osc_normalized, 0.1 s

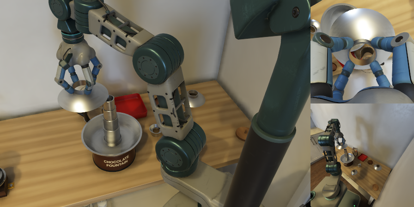R 549 209 362, 1 0 -100, 99 12 1, 54, tips 0 -36 157, 37 0 157, 0 37 157, -37 0 157. Camera -186 433 914, 62 -44 -65, -56 -83 2

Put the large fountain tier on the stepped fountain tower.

[-0.052, -0.112, 0.015, 0.000, 0.000, 0.000, 0.51, 0.000, 0.000, 0.000, 0.000, 0.000, 0.000, 0.000, 0.000, 0.000, 0.000, 0.000, 0.000]
